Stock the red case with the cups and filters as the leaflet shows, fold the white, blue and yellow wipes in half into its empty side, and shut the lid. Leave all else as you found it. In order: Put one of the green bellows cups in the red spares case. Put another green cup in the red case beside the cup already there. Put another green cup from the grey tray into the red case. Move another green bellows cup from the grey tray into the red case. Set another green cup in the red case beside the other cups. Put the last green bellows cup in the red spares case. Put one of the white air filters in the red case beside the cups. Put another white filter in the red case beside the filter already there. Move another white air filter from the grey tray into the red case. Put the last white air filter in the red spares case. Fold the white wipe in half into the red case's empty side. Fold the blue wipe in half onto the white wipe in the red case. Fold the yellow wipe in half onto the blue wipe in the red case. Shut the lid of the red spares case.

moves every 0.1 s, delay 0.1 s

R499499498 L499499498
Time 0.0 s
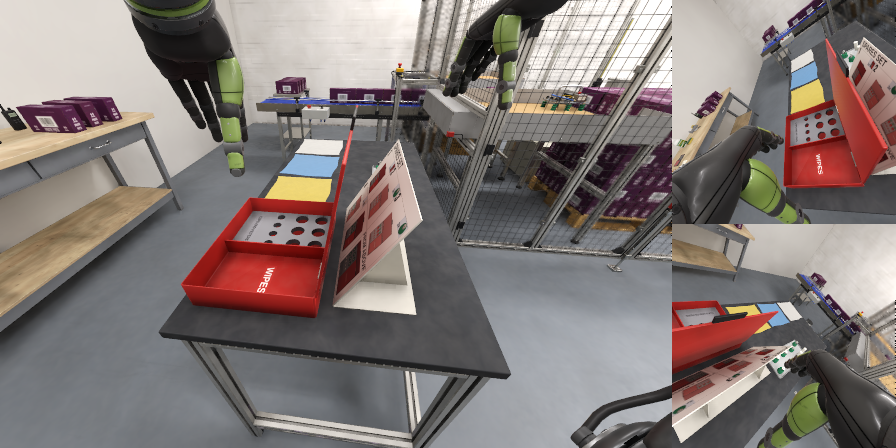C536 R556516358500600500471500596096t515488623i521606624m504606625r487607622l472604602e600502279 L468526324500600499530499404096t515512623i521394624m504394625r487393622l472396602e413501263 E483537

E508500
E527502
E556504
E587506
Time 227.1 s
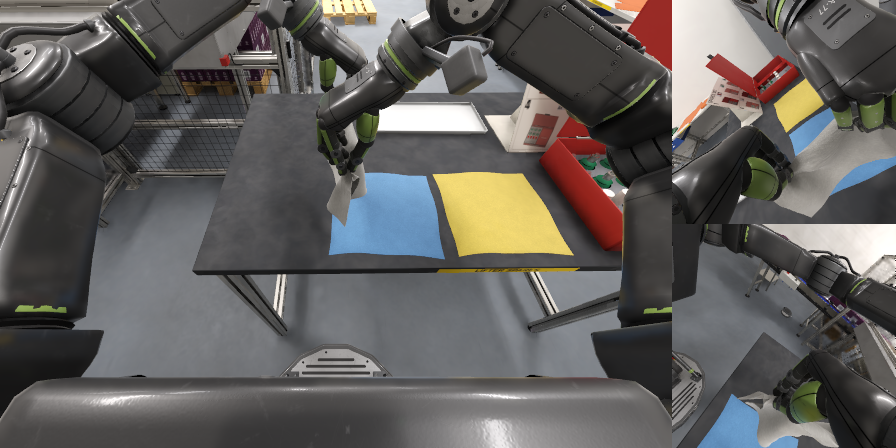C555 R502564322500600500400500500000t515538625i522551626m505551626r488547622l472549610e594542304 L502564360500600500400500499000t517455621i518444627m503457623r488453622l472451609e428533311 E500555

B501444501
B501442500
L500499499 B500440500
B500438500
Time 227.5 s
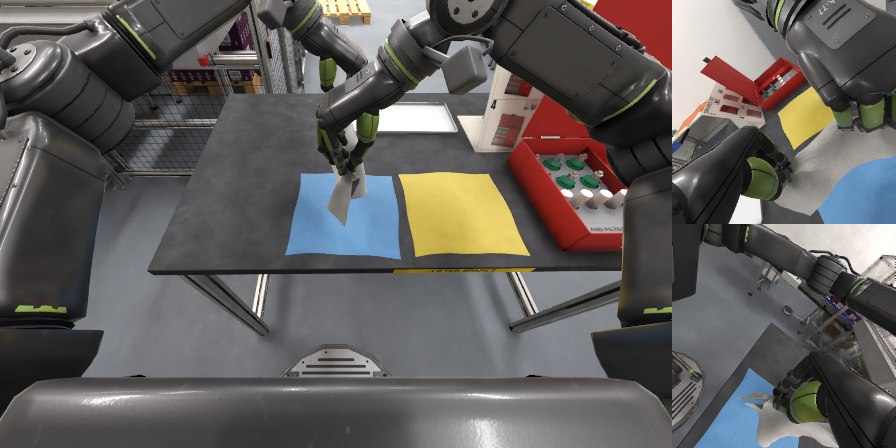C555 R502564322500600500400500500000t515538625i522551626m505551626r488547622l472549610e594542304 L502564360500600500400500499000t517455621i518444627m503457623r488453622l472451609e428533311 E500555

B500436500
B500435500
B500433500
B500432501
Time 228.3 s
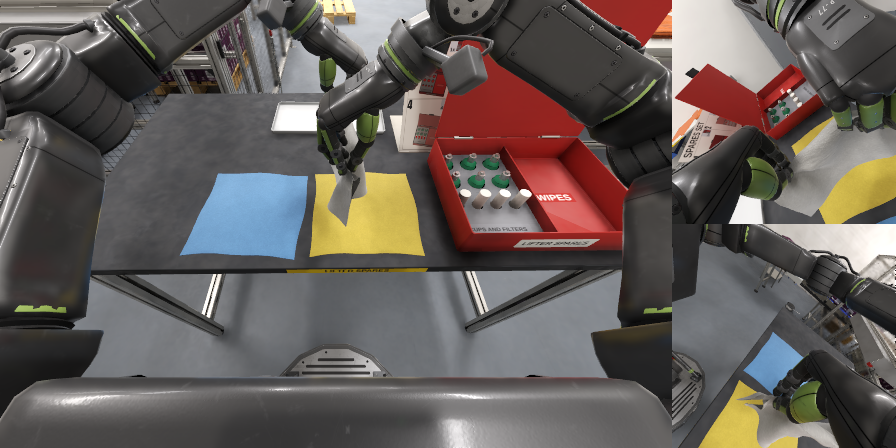C555 R502564322500600500400500500000t515538625i522551626m505551626r488547622l472549610e594542304 L502564360500600500400500499000t517455621i518444627m503457623r488453622l472451609e428533311 E500555

B500430500
B500430500
B500430500
B501431500
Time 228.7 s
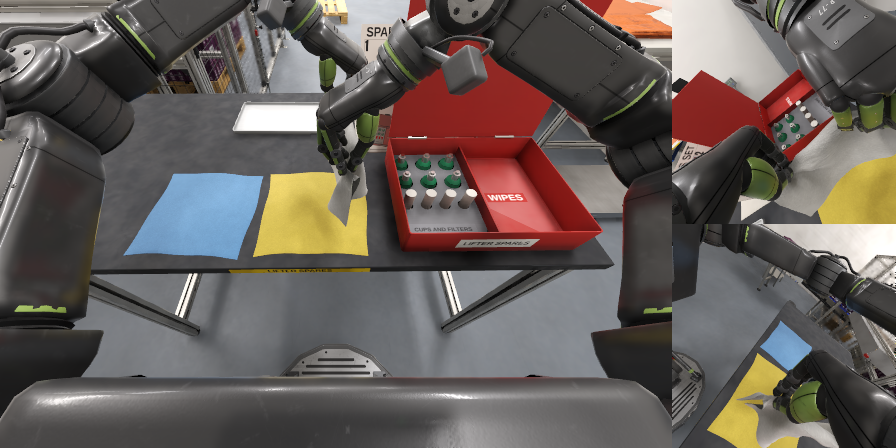C555 R502564322500600500400500500000t515538625i522551626m505551626r488547622l472549610e594542304 L502564360500600500400500499000t517455621i518444627m503457623r488453622l472451609e428533311 E500555

B501431500
B500432501
B500433501
B500435500
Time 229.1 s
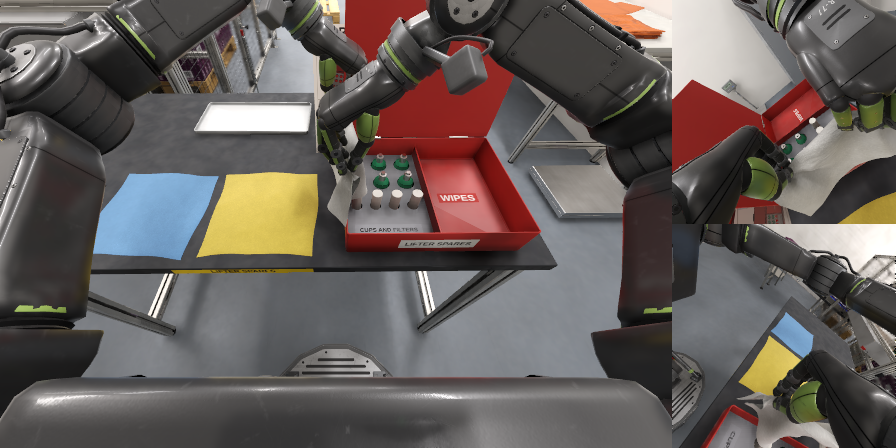C555 R502564322500600500400500500000t515538625i522551626m505551626r488547622l472549610e594542304 L502564360500600500400500499000t517455621i518444627m503457623r488453622l472451609e427533311 E500555

B500436500
B500437500
B500438500
B500442500
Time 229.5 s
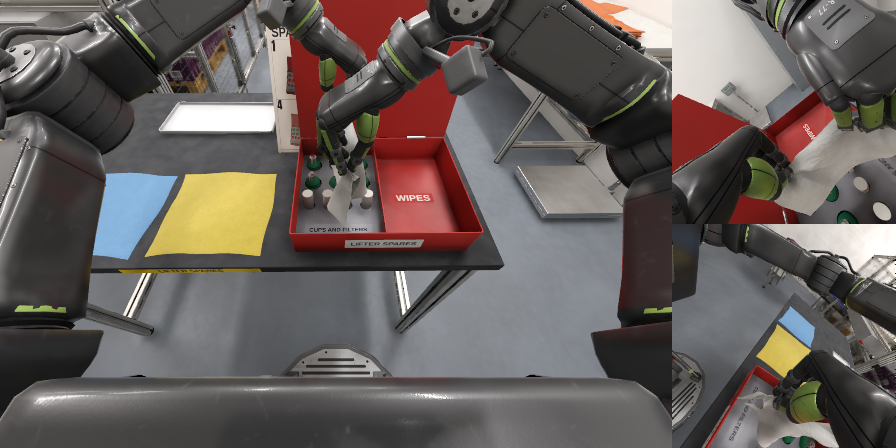C555 R502564322500600500400500500000t515538625i522551626m505551626r488547622l472549610e594542304 L502564360500600500400500499000t517455621i518444627m503457623r488453622l472451609e428533311 E500555

B500444500
B500445500
B500447500
B500450500
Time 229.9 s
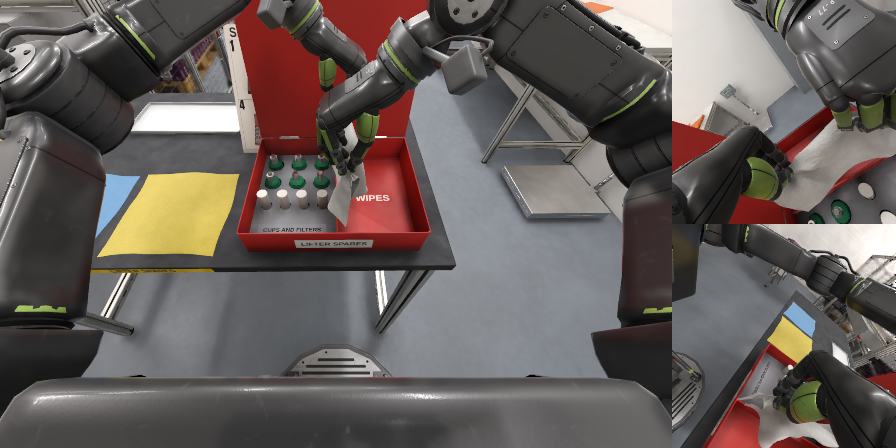C555 R502564322500600500400500500000t515538625i522551626m505551626r488547622l472549610e594542304 L502564360500600500400500499000t517455621i518444627m503457623r488453622l472451609e427533311 E500555

B500454500
B500456500
B500459500
B500462500
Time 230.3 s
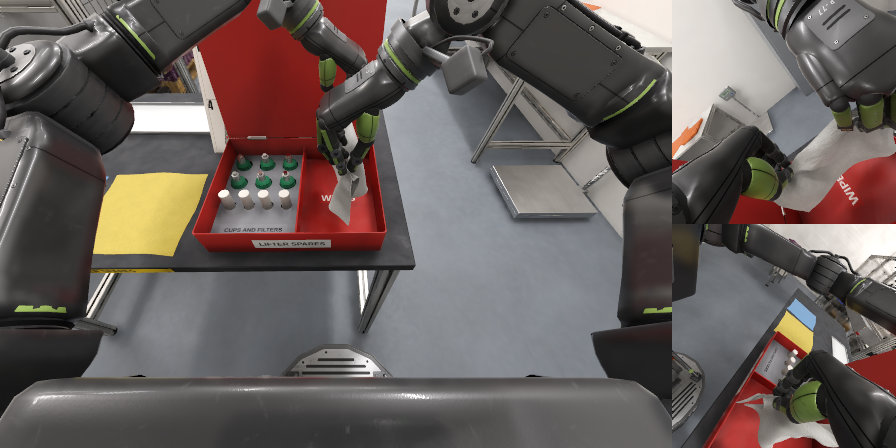C555 R502564322500600500400500500000t515538625i522551626m505551626r488547622l472549610e593542304 L502564360500600500400500499000t517455621i518444627m503457623r488453622l472451609e427533311 E500555

B501465500
B501468500
B500472500
B500476500
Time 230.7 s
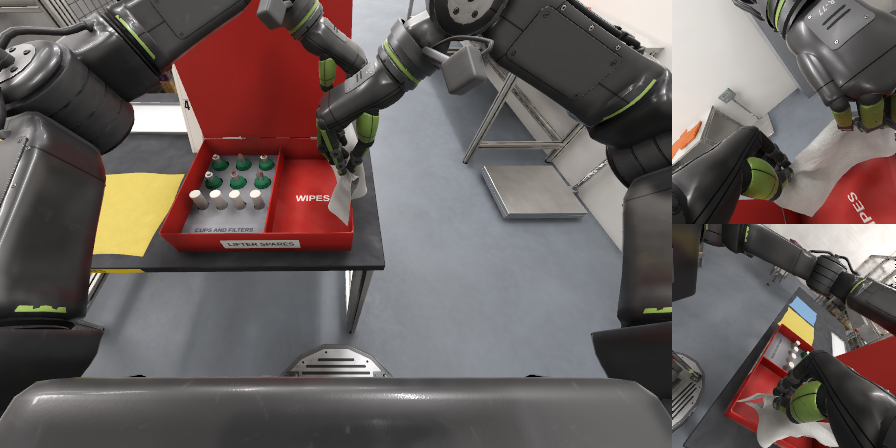C555 R502564322500600500400500500000t515538625i522551626m505551626r488547622l472549610e593542304 L502564360500600500400500499000t517455621i518444627m503457623r488453622l472451609e427533311 E500555

B500479501
B500483501
B500486500
B500489499
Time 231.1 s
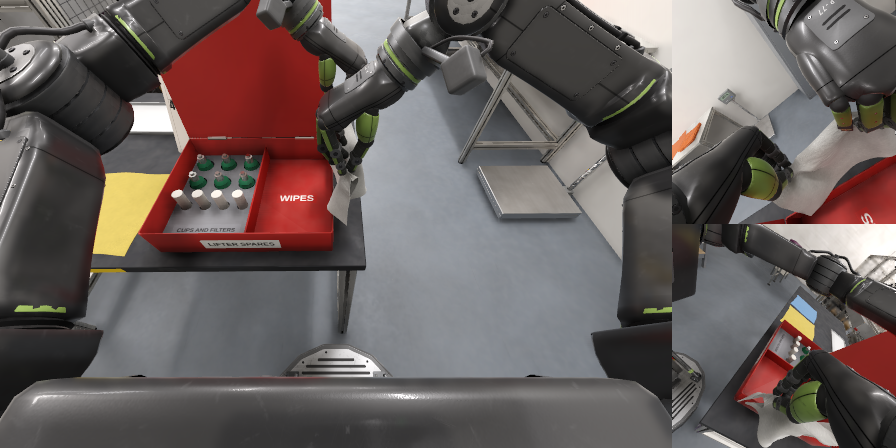C555 R502564321500600500400500500000t515538625i522551626m505551626r488547622l472549610e593542304 L502564360500600500400500499000t517455621i518444627m503457623r488453622l472451609e427533311 E500555

B500493500
hold
hold
hold
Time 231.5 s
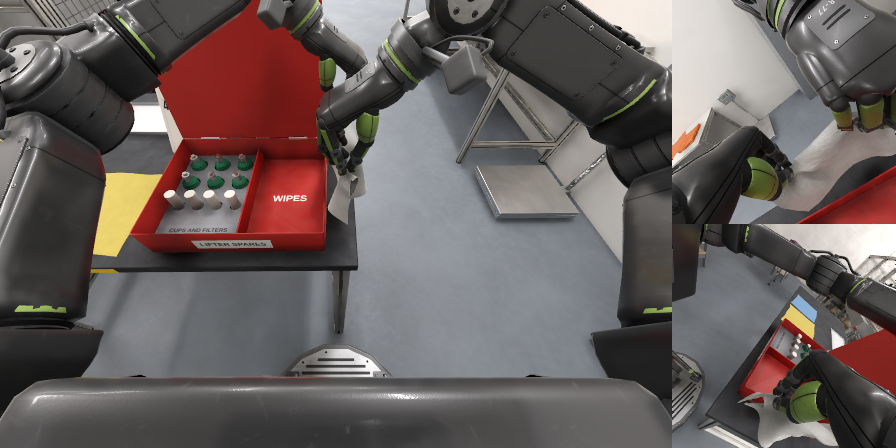C555 R502564322500600500400500500000t515538625i522551626m505551626r488547622l472549610e593542304 L502564360500600500400500499000t517455621i518444627m503457623r488453622l472451609e427533311 E500555

hold
hold
hold
hold
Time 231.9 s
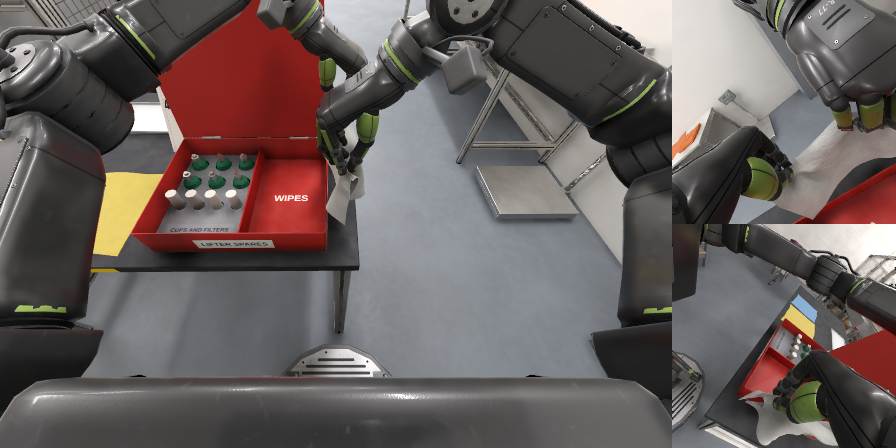C555 R502564322500600500400500500000t515538625i522551626m505551626r488547622l472549610e594542304 L502564360500600500400500499000t517455621i518444627m503457623r488453622l472451609e428533311 E500555

hold
hold
hold
hold
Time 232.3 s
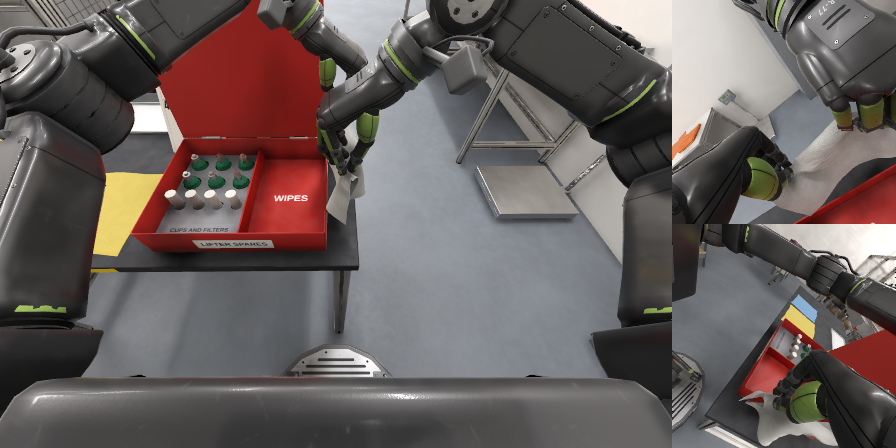C555 R502564322500600500400500500000t515538625i522551626m505551626r488547622l472549610e594542304 L502564360500600500400500499000t517455621i518444627m503457623r488453622l472451609e427533311 E500555

hold
hold
hold
hold
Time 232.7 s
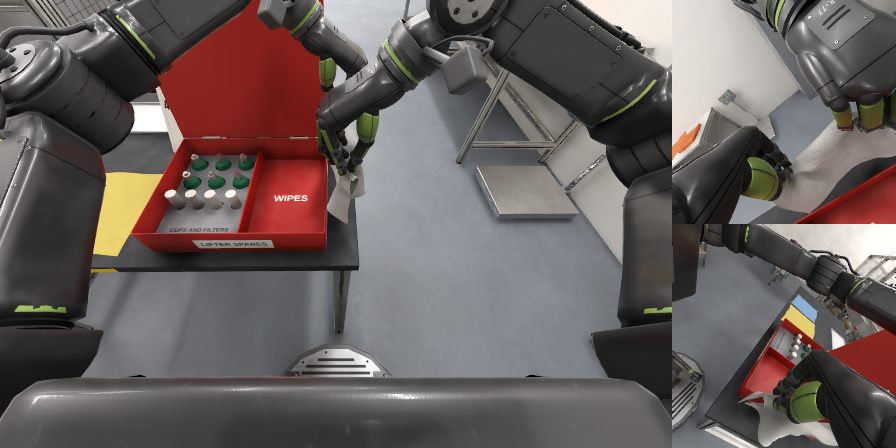C555 R502564322500600500400500500000t515538625i522551626m505551626r488547622l472549610e594542304 L502564360500600500400500499000t517455621i518444627m503457623r488453622l472451609e427533311 E500555

hold
hold
hold
hold
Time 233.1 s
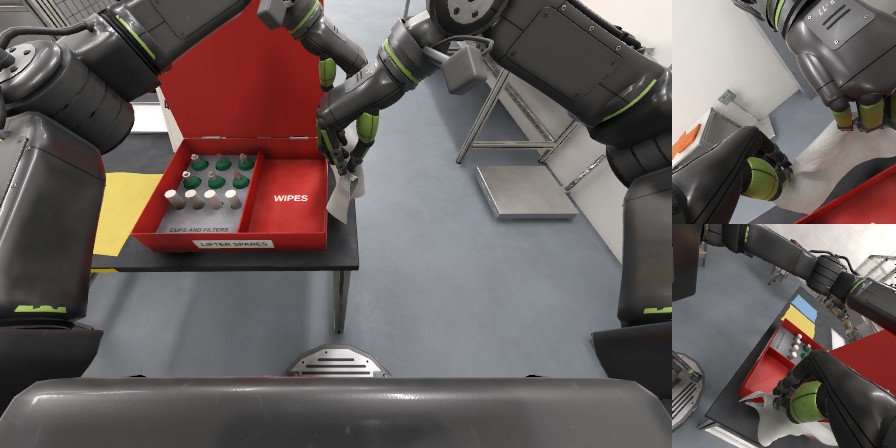C555 R502564322500600500400500500000t515538625i522551626m505551626r488547622l472549610e594542304 L502564360500600500400500499000t517455621i518444627m503457623r488453622l472451609e427533311 E500555

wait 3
R503504502 L503503502
R506509506 L506508506
R508513508500501500500 L508512509500501500500
R507514508 L508514510
R504516507 L505515509
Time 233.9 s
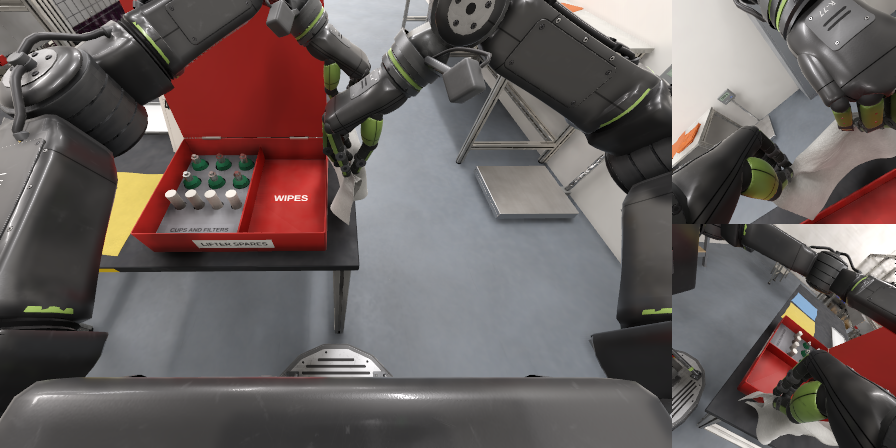C555 R505567324500600500400500500000t515538625i522551626m505551626r488547622l472549610e595544303 L504567363500600500400500500000t517455621i518444627m503457623r488453622l472451609e431535312 E500555

R501517506 L502516507
R499517504 L499517506
R497518503 L498518505
R495518502 L496517504
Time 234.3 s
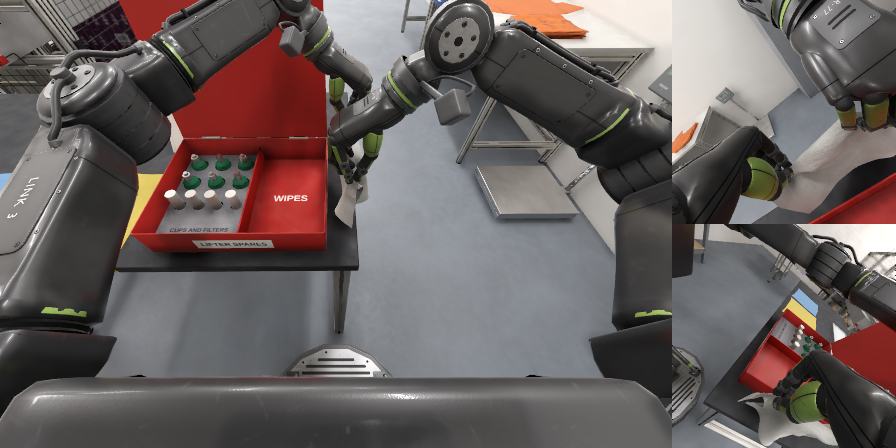C555 R506575327500600500400500500000t515538625i522551626m505551626r488547622l472549610e596549303 L506575367500600500400500500000t517455621i518444627m503457623r488453622l472451609e435539313 E500555

R494517501 L494517503
R491515500 L491516502
R488514500 L489515500
R485511500 L486511499e490504499
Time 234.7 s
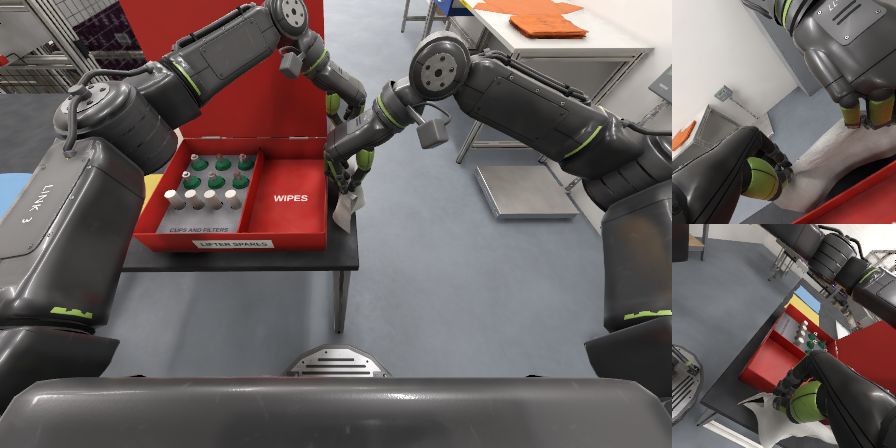C555 R503583328500600500400500500000t515538625i522551626m505551626r488547622l472549610e595553303 L503583369500600500400500500000t517455621i518444627m503457623r488453622l472451609e434544314 E500555

R483509499e487501507 L483509499
R481507499e487499507 L481507499
R481506499 L480506499
R481506499 L480506499
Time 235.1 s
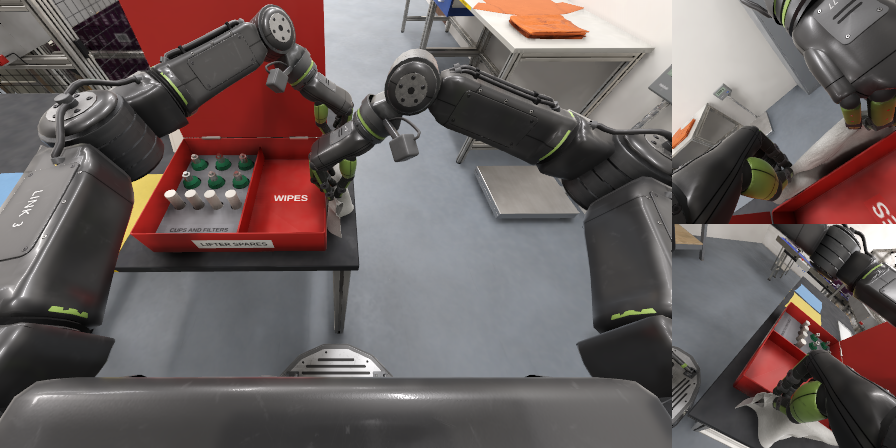C555 R496587328500600500400500500000t515538625i522551626m505551626r488547622l472549610e590554306 L497587369500600500400500500000t517455621i518444627m503457623r488453622l472451609e428546313 E500555

R482506499 L481506499
R482505499 L481505499
R481505499 L481505499
R481505499 L481505499
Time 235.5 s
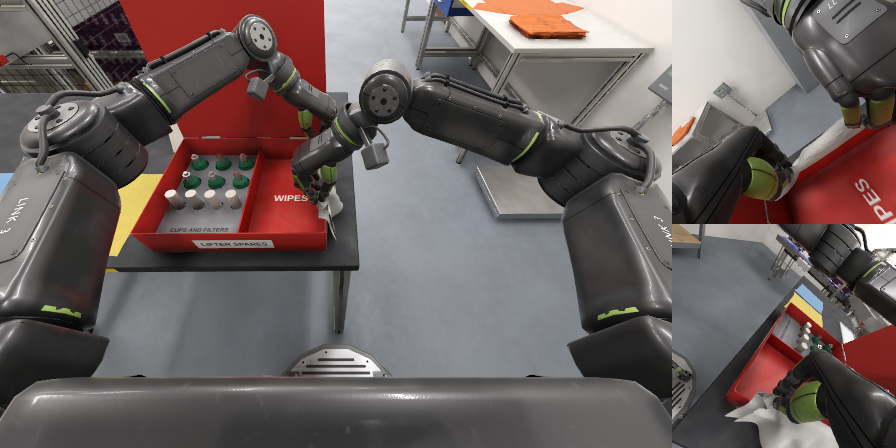C555 R488590328500600500400500500000t515538625i522551626m505551626r488547622l472549610e583555309 L488590369500600500400500500000t517455621i518444627m503457623r488453622l472451609e422548311 E500555

R481504499 L481505499
R481504499 L481504499
R482505499 L481505499
R482505499 L482505499
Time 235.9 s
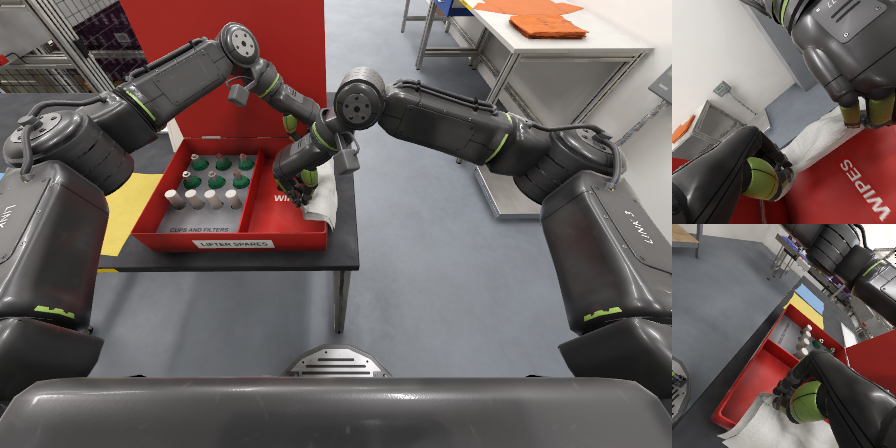C555 R480593328500600500400500500000t515538625i522551626m505551626r488547622l472549610e576556312 L480593369500600500400500500000t517455621i518444627m503457623r488453622l472451609e416550309 E500555

R482505499 L482505499e491500496
R484505499 L484504499
R487504498 L487503499
R494502499500501500500 L493502498
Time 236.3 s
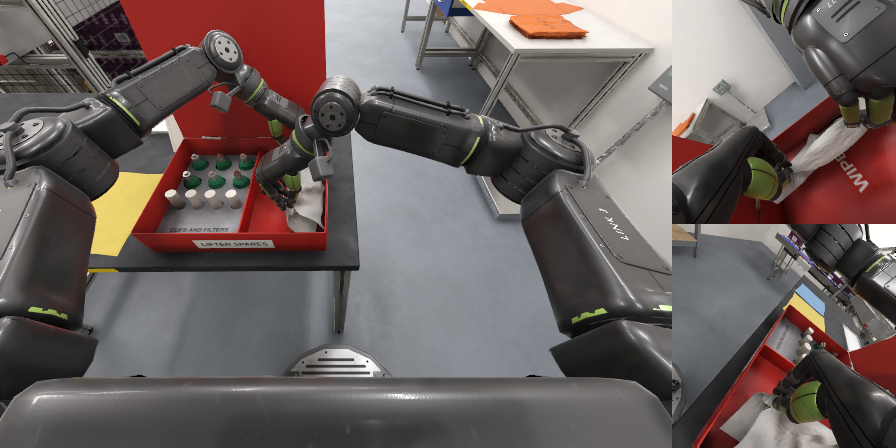C555 R472595328500600500400500500000t515538625i522551626m505551626r488547622l472549610e569557313 L472595369500600500400500500000t517455621i518444627m503457623r488453622l472451609e412551307 E500555

R499500499
hold
hold
hold
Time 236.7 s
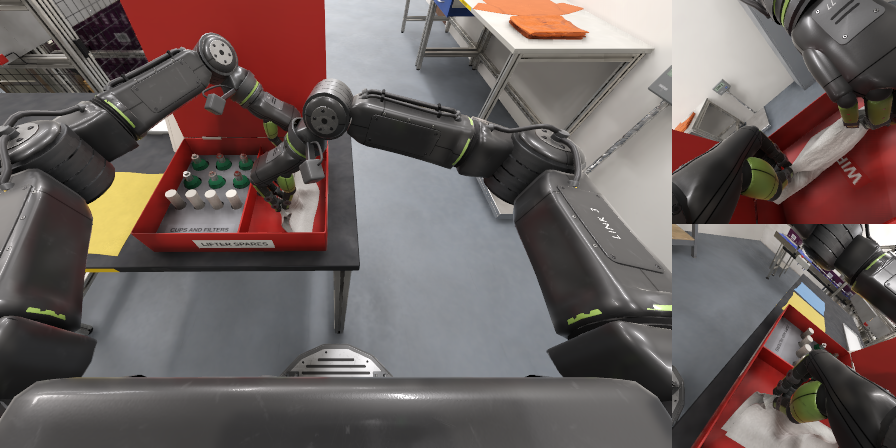C555 R470596328500600500400500501000t515538625i522551626m505551626r488547622l472549610e568557313 L470596369500600500400500500000t517455621i518444627m503457623r488453622l472451609e411551307 E500555

hold
R502498499 L502499499
hold
hold
hold
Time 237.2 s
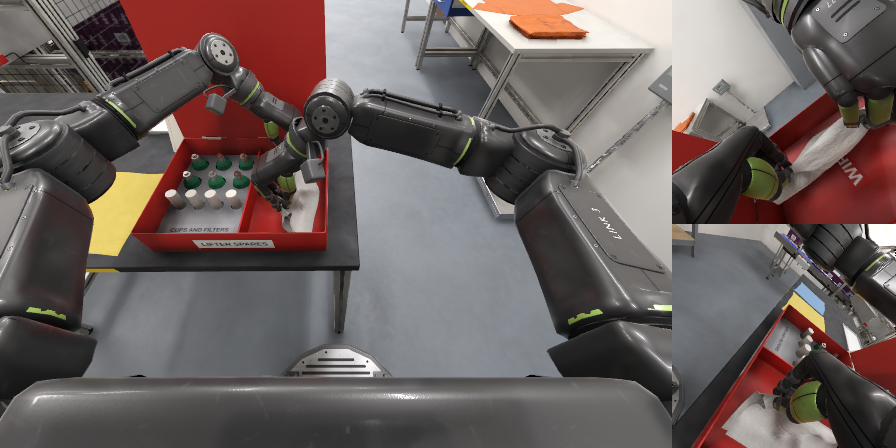C555 R470596328500600500400500501000t515538625i522551626m505551626r488547622l472549610e568557313 L471596369500600500400500500000t517455621i518444627m503457623r488453622l472451609e411551307 E500555

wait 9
R497502499 L496501499
R493504499 L492503499
R490506499 L490506499
R489506499 L490507499
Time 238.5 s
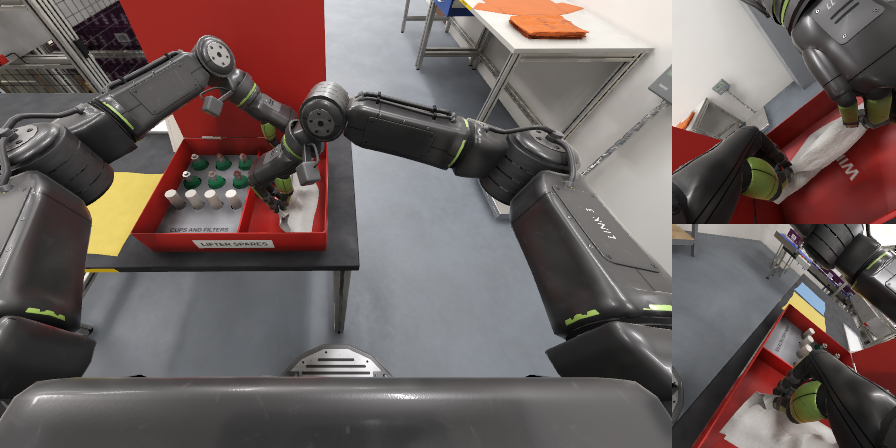C555 R468597328500600500400500501000t515538625i522551626m505551626r488547622l472549610e566558314 L468597369500600500400500500000t517455621i518444627m503457623r488453622l472451609e410552306 E500555

R490507499 L490507499
R491507499e490501501 L491506499
R491508499 L491507499
R492508499 L492508499
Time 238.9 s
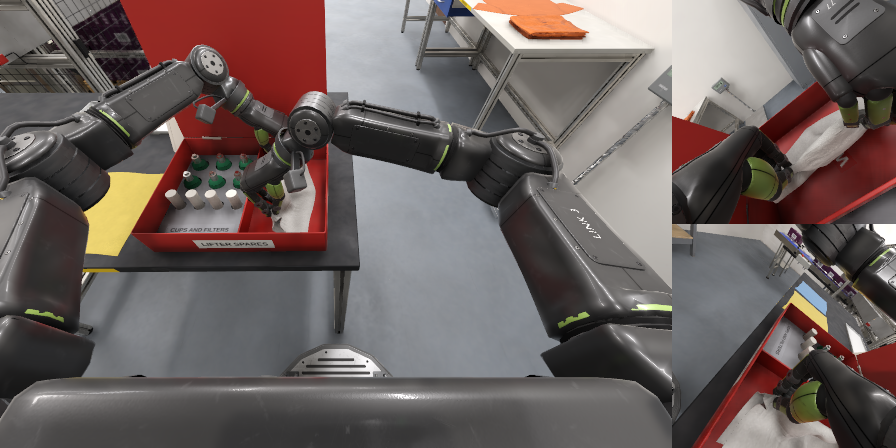C555 R464601328500600500400500501000t515538625i522551626m505551626r488547622l472549610e562559314 L464601369500600500400500500000t517455621i518444627m503457623r488453622l472451609e408554305 E500555

R492508499 L492509499
R493508499 L492509499
R494509499 L493508499
R495508499 L495507499
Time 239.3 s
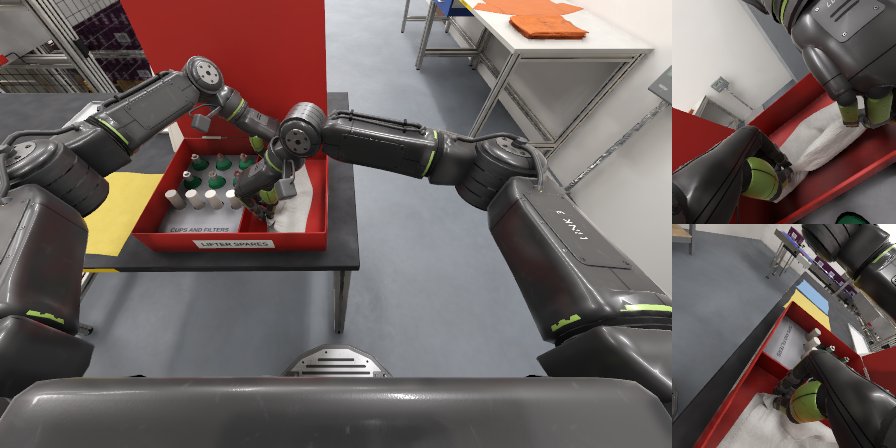C555 R460605328500600500400500501000t515538625i522551626m505551626r488547622l472549610e558561314 L460606369500600500400500500000t517455621i518444627m503457623r488453622l472451609e407556304 E500555

R497504499
hold
hold
hold
hold
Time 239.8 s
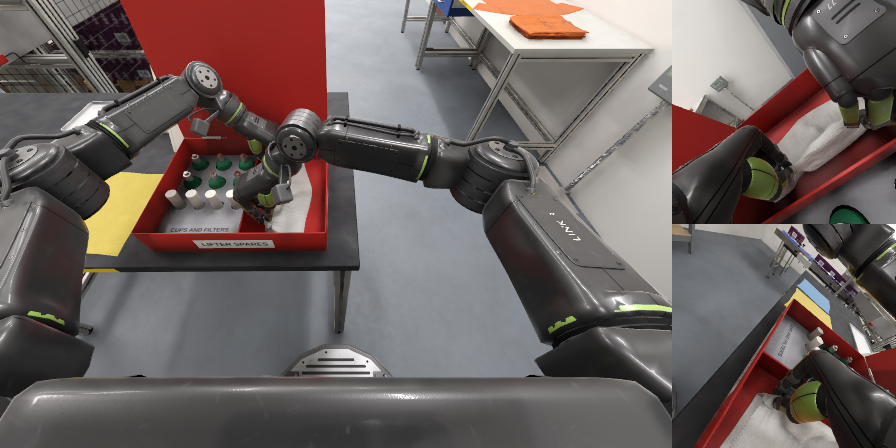C555 R459607328500600500400500501000t515538625i522551626m505551626r488547622l472549610e557562314 L459607369500600500400500500000t517455621i518444627m503457623r488453622l472451609e406557304 E500555

R501498499t504531486i497482492m500492496r499501500l500501500 Lt501482491i502520492m501503498r500499500
Rt502518492i499495498m499499498r499507500l499507501 L500498499t500493496i502509496m501496500r499493501l499495500
R501497499t501500498i499507500m499510500r499514500l499512500 Lt499509502i503497499m499485503r499488501l499487501
R500497499t500491500i499513501m500513500r500516500l500519500 L500497499t498517503i503493498m500481502r500483500l500484500
R500497499t501487500i499514500m500513500l500513500 Lt496519504i502492498m501484501r501487500
Ri500511499m500507500r501507500l501506499 L501497499t498512502i501492500m501489500r501493499l501494499
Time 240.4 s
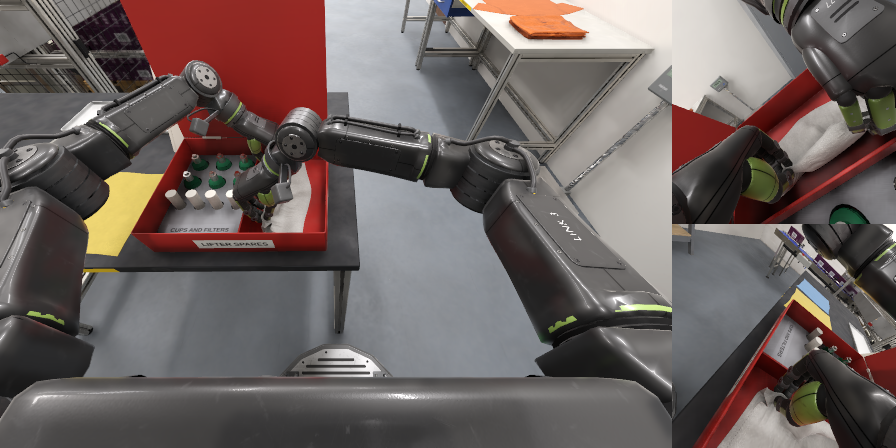C555 R459607328500600500400500501005t515537624i521557626m504559625r487559622l471561610e557562314 L459607369500600500400500500004t517462623i520442625m503444625r487442622l471439610e406557304 E500555

R500497498t500496500i500504499m500506501l501501499 L501497499t500504500i501497500m500495500l501496500
Ri500500499m500506501 Ll500498500
R499497499t500501500m500506501 L500498498t500499500
Rt500501500i500499500m500506502 L500497498
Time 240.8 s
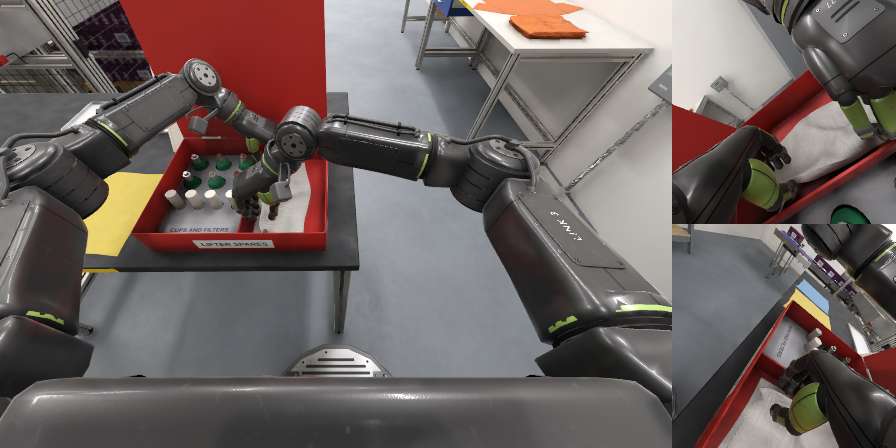C555 R458606328500600500400500501022t515527624i521566625m504563624r488566622l473567609e556562314 L458606369500600500400500500023t515473624i521435625m504434625r488435621l473432609e406557304 E500555

L500497499
R499498498m499507502
Li500500501
hold
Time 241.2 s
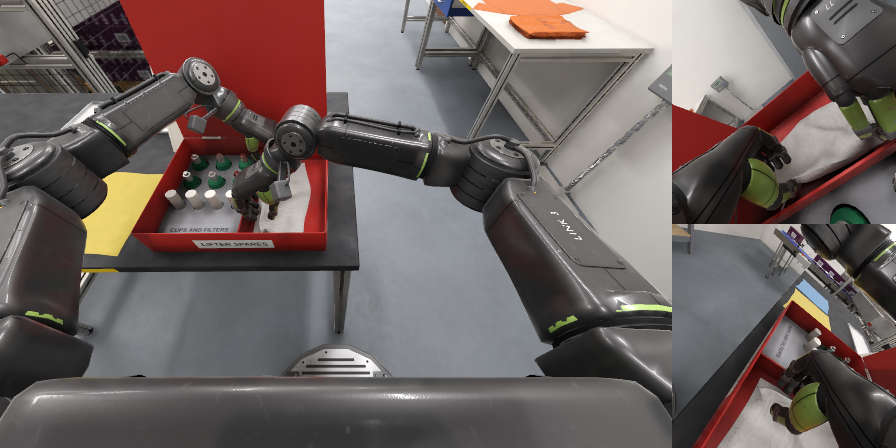C555 R458605328500600500400500501021t515528624i521565625m504564625r488566622l473568609e556562314 L458606369500600500400500500022t515472624i521435625m504434625r488435621l472432609e406557304 E500555

Rm500507502
hold
R500498499m500508502 L501497499
R503492498 L504492498
R506485497 L507485498
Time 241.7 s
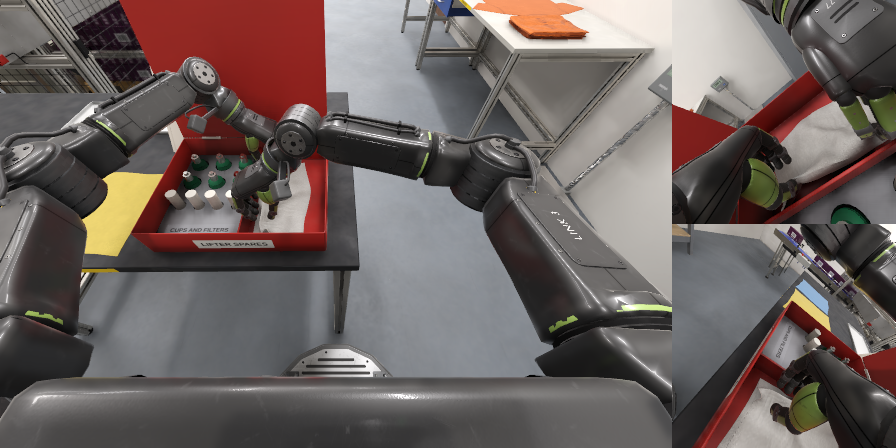C555 R459605328500600500400500501022t515528624i521565625m504566625r488566622l473568609e556561314 L458605369500600500400500500022t515472624i521435626m504434625r488435621l472432609e406557304 E500555

R510478496m500503501 L510478497
R513472495m500496499 L513472495e503483503
R516467493m500495499 L516466493e502482501
R518466490m500495499 L518465492e504485503
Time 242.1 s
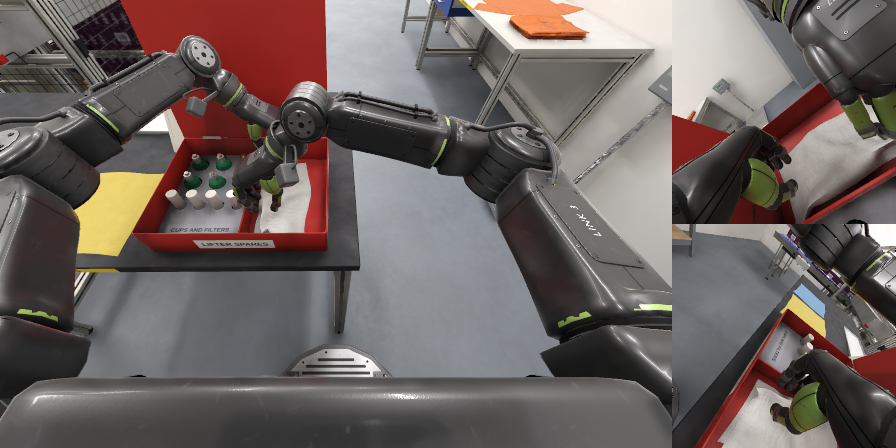C555 R463595327500600500400500501024t515528624i521565625m504569626r488566622l473568609e560557314 L463595368500600500400500500022t515472624i521435626m504434625r488435621l472432609e406552304 E500555

R525470489 L524470490e507487503
R531476489e529487496 L530476490
R535483489 L535482490
R536484490 L537484491
